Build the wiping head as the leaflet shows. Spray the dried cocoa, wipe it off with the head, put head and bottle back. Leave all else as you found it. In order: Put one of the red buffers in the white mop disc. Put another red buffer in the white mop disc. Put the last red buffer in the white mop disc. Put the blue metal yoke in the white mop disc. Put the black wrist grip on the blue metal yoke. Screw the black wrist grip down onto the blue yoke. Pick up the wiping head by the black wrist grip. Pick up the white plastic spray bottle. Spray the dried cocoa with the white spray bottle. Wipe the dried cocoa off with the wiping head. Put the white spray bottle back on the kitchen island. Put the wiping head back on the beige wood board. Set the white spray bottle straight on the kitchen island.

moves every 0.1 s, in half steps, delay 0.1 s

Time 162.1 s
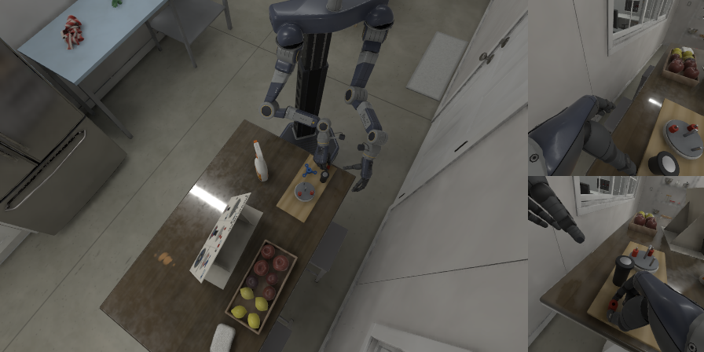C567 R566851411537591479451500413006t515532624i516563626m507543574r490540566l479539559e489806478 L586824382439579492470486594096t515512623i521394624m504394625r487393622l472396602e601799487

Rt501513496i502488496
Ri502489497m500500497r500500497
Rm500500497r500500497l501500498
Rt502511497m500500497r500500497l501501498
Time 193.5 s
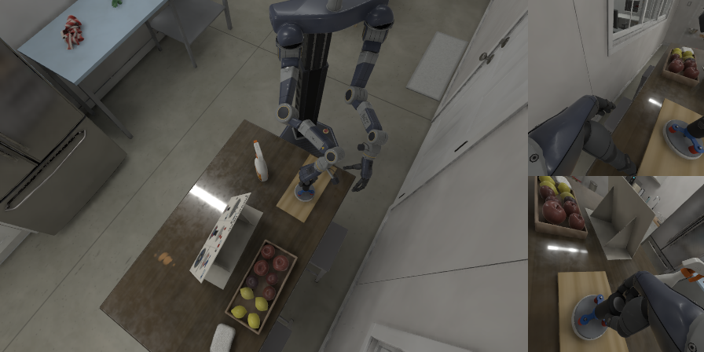C567 R533823377500600498403500478017t516525624i517569625m507545563r490543556l478542551e511775446 L587824382439579492470486594096t515512623i521394624m504394625r487393622l472396602e601799487

hold
R501504504500500500500t503524493i502475492
R503506505502500498500t500507499i500492499
R505506505t499499500i500501500
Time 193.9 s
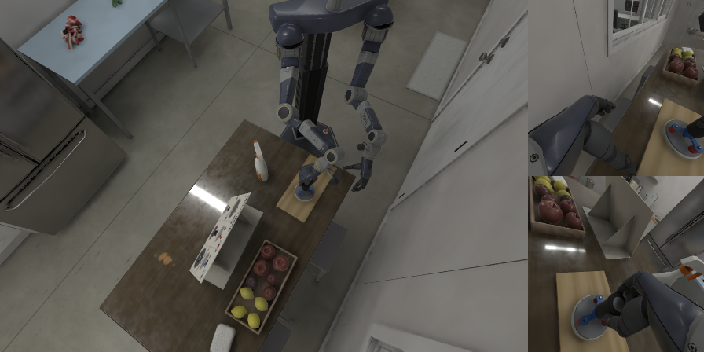C567 R533823377500600498402500478017t517524624i516569626m507545563r490543556l478542551e512775446 L586824382439579492470486594096t515512623i521394624m504394625r487393622l472396602e601799487

R503504506t500498500i501502500
R503500505t500497500i501502500
R501496504t500495500i501503500m500500501
R502492502502490500500t499491500i499509500m500499505r500500503l500499501
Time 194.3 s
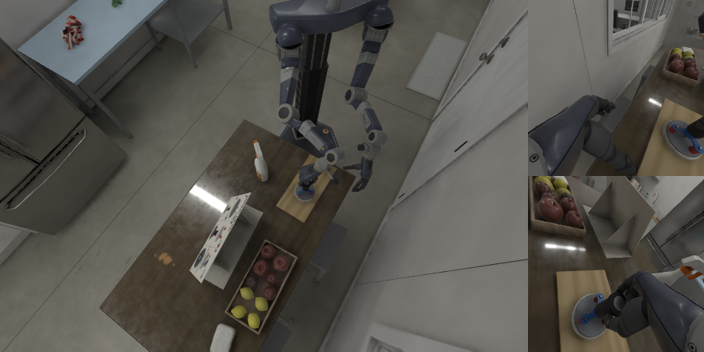C567 R534824377501600499402501478022t517522624i517573626m507545563r490543556l478542551e512775446 L586824382439579492470486594096t515512623i521394624m504394625r487393622l472396602e601799487

R502494502504476501500i499509499m500498507r500498506l501498505
R502496502502446500500t499495500i498504499m500498508r500496505l500498504
R500496502500416500500m500500506r500498505l501498506
R497498504500404500500r500500503e407520532
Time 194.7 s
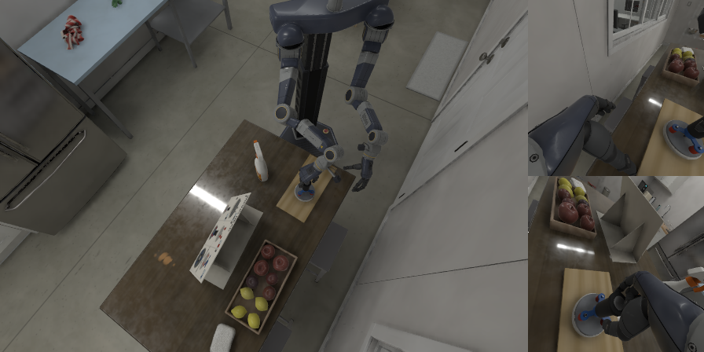C567 R534823377501600501414501449033t516514624i515581625m507543571r490540562l478540555e501779449 L587824382439579492470486594096t515512623i521394624m504394625r487393622l472396602e601799487

R499498504498402498500m500501502r500501503l501500504
R501498504498402498500r500500502l500500502
R504498503500402498500e430506539
R502498502500404498500
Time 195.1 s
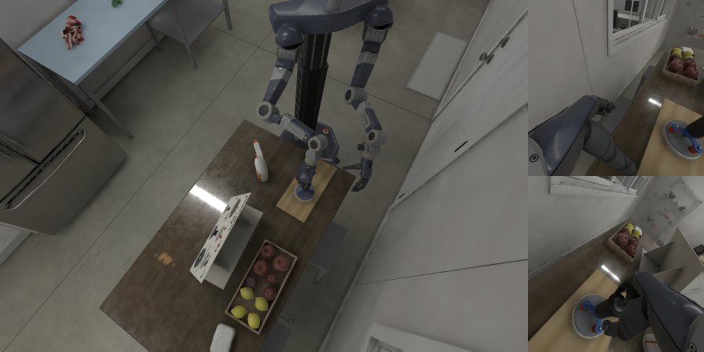C567 R534823377500600502472502404033t516513624i515580625m507544574r490541565l479539559e482782457 L586824382439579492470486594096t515512623i521394624m504394625r487393622l472396602e601799487

R500498502498406498500e452494528
R502498502498410498500
R500496500498416498500e481482503
R500498500499418496500
